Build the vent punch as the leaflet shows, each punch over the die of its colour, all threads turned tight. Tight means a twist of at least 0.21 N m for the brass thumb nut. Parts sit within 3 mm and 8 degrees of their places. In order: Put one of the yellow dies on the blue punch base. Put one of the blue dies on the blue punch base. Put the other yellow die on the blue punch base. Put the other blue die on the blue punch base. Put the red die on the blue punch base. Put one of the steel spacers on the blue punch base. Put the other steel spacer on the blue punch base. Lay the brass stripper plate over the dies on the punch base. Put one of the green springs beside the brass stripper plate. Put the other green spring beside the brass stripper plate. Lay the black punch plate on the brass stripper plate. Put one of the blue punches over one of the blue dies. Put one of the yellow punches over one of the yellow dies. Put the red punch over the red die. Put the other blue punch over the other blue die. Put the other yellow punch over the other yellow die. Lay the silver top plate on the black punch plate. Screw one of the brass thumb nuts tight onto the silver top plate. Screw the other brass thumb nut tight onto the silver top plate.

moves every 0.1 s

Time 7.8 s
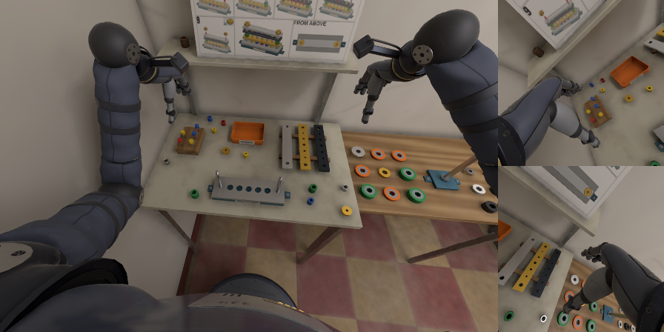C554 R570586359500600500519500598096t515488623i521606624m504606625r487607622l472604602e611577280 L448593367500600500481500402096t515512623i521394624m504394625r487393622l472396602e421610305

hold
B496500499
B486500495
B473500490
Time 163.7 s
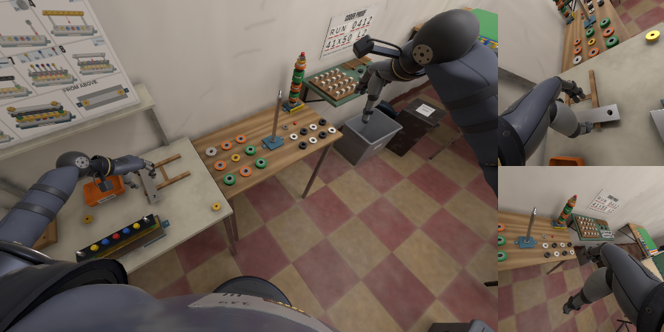C554 R570586359500600500519500598096t515488623i521606624m504606625r487607622l472604602e611577280 L400662348500600499433500426047t515484625i524422625m506423625r490460566l479461559e376604254

L486525525501518500500
L485523523500516501500
L485519519500514501500
L488512513500510500500
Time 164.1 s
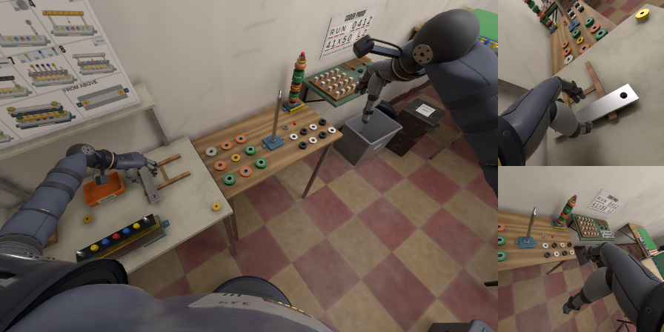C554 R570586359500600500519500598096t515488623i521606624m504606625r487607622l472604602e611577280 L394672358500600499417500444047t515484625i524422625m506423625r490460566l479461559e383606271

hold
L499501500
hold
hold
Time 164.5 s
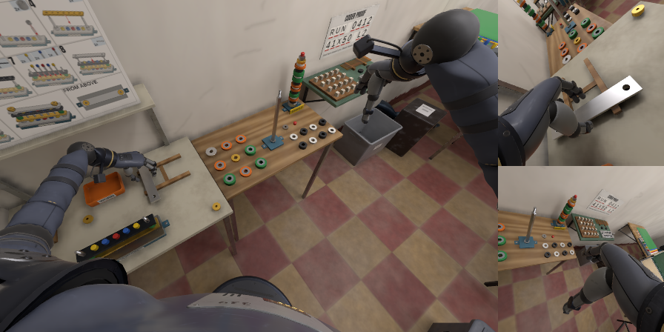C554 R570586359500600500519500598096t515488623i521606624m504606625r487607622l472604602e611577281 L393673359500600499415500448047t515484625i524422625m506423625r490460566l479461559e384606275

L500503500
L500506500
L501508500
L500508500t501499500i500501500
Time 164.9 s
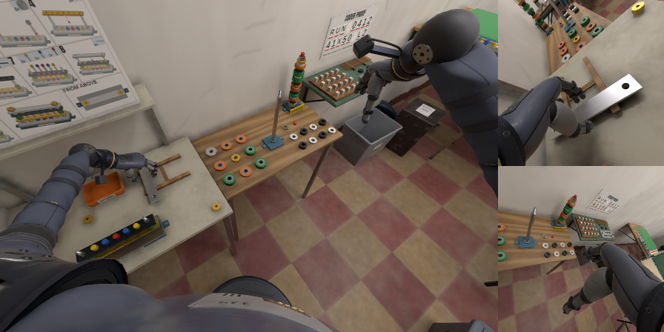C554 R570586359500600500519500598096t515488623i521606624m504606625r487607622l472604602e611577280 L393675359500600499415500448047t515484625i524422625m506423625r490460566l479461559e385607275

L500506499t501493499i499503500m500502500
L500504499t500498500i500502500
Lt500493499i500504500m500503500r500500499
Lt500502500i501500500m500500501r499500500
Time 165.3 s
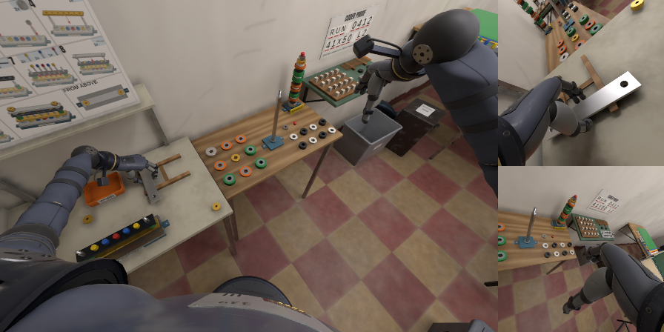C554 R570586359500600500519500598096t515488623i521606624m504606625r487607622l472604602e611577280 L393677359500600499415500448038t515478624i524426625m506425625r490460565l479461559e386608276

Lt500498500i500504500m500503500
L500500500t500497500i500505500m500505500r500500501
Li500506500m500505500
Lt500496500i500501500m500505500
L500500500t500493499i499505499m500503499r500500499
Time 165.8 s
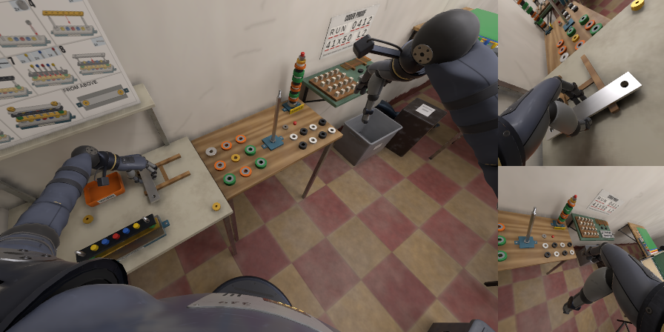C554 R570586359500600500519500598096t515488623i521606624m504606625r487607622l472604602e611577280 L393677359500600500415500447033t515477624i524429626m506429626r490460566l479461559e386608276

Lt502477494i498512497m500510496r500500497l500500498
Lt504462485i497520494m500517493
Lt505460482i497522493m499519492r500500497l501500497
L500498500t505459482i498523493m499521492r500500497
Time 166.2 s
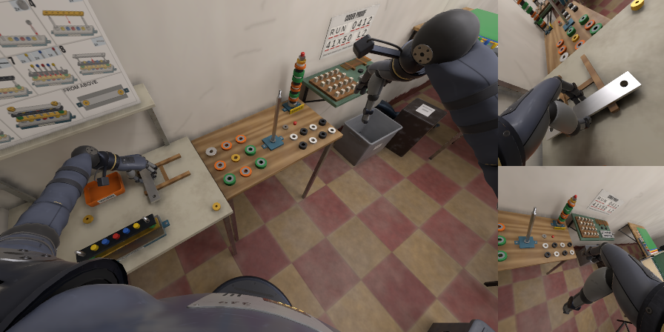C554 R570586359500600500519500598096t515488623i521606624m504606625r487607622l472604602e611577280 L393677359500600499415500448030t515474624i523430625m506430625r490460563l479461557e386608276

L497492497501496500500i498524492r500500497l501499498
L493484494501492500500t504460482r500500497l500500498
L489479488500487500500t504463484i497521493m499519492r500500497l500500498
L488476484500483500500t503468488i497517495m499516494l500500498
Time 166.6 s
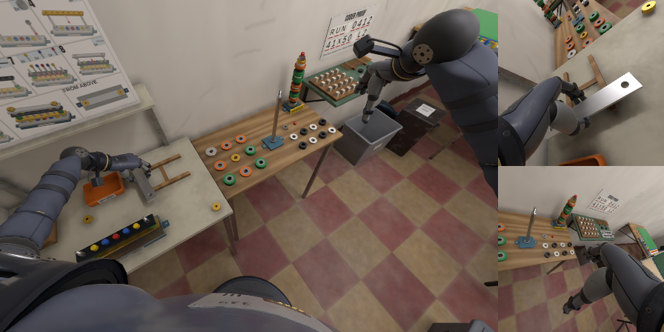C554 R570586359500600500519500598096t515488623i521606624m504606625r487607622l472604602e611577280 L389670355500600500423500436030t515475624i524431626m506430625r490460559l479460554e381606269

L490475481500481500500t503472491i498515496m499514495r500499498l500499498
L492475480500481500500t503475492i498514496m500512495r500499498l500499498
L495475479500482500500t502477493i499513497m500511496
L498476478500482500500t502478493r499499499l500499499
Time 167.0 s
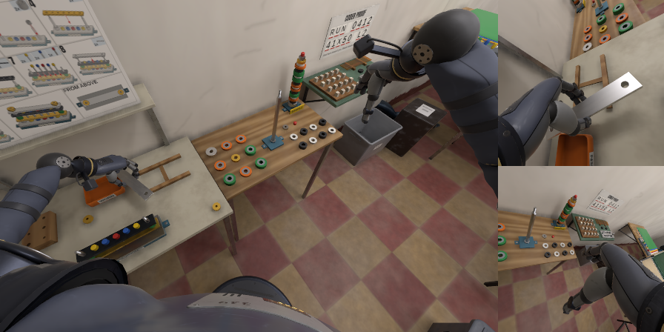C554 R570586359500600500519500598096t515488623i521606624m504606625r487607622l472604602e611577280 L386660347500600500444500417030t515476624i524430626m507430625r490460557l478459552e374600252

L500476478500481500500t502475492i498514496m499512496
L502478477499481500500t503472491i498516496m499514495r500498499l500499499
L504479476499482499500t503468488i498517495m499516494
L504480475499482499500t504466487i498518494
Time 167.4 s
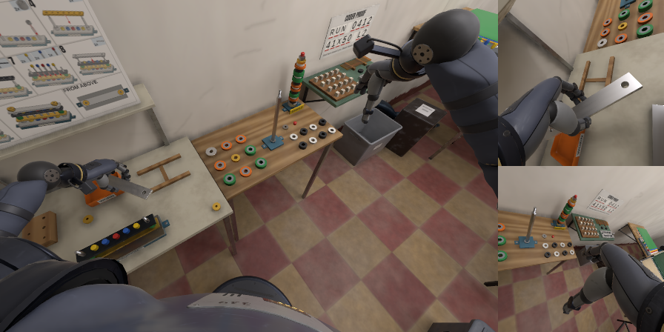C554 R570586359500600500519500598096t515488623i521606624m504606625r487607622l472604602e611577280 L387650337500600500469500405030t515475624i524431626m506430625r490458556l478458551e372597237

L505482474500481500500e513508467
L505484472500481500500r499499500e517511467
L506487471500481500500e520511468
L506490470499482500500
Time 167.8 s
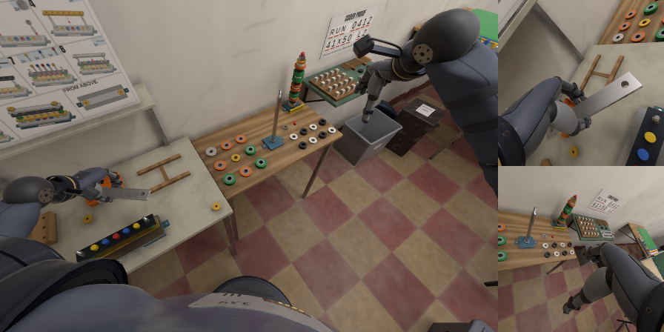C554 R570586359500600500519500598096t515488623i521606624m504606625r487607622l472604602e611577280 L389644325500600501498501400030t515475624i524431625m506430625r490457556l478458551e379601223

L506493470499482500500t503468488i497517495
L506496469499481500500
L506499469500481500500
L506502468500482500500
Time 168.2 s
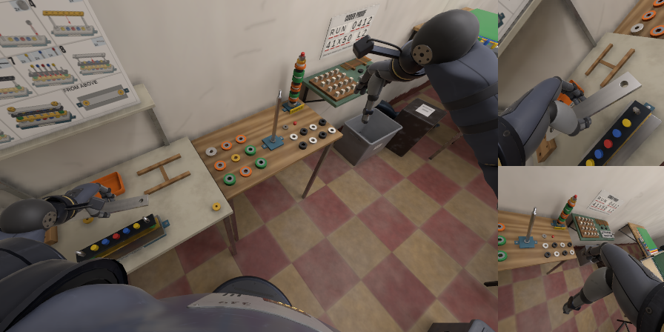C554 R570586359500600500519500598096t515488623i521606624m504606625r487607622l472604602e611577280 L391643311500600501525501403030t515475624i523431625m506431625r490457556l478458551e391605209

L506504469499482500500
L505505469499482500500
L505506473500484500500
L504506479500487500500
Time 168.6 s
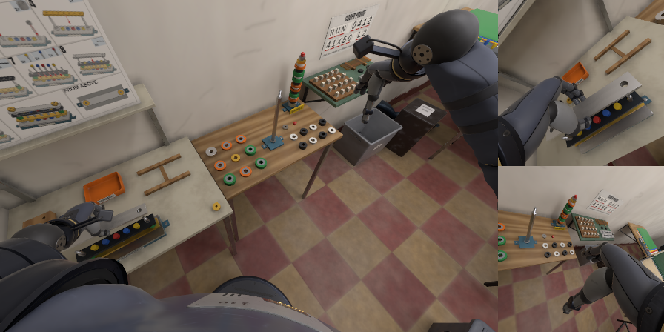C554 R570586359500600500519500598096t515488623i521606624m504606625r487607622l472604602e611577280 L393645299500600501549501413030t515475624i523431625m506431625r490457556l478458551e407609198

L502504488499493500500
L501501496499498500500
hold
hold
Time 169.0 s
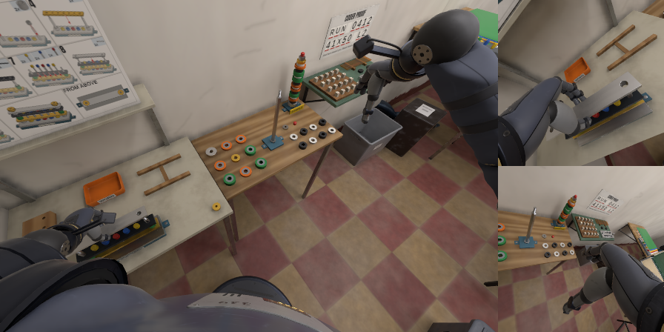C554 R570586359500600500519500598096t515488623i521606624m504606625r487607622l472604602e611577280 L394646297500600500553500415030t515475624i523431625m506431625r490457556l478458551e411609196

L499504500499500499500
L499508499499501498500
L500509500
L500510500
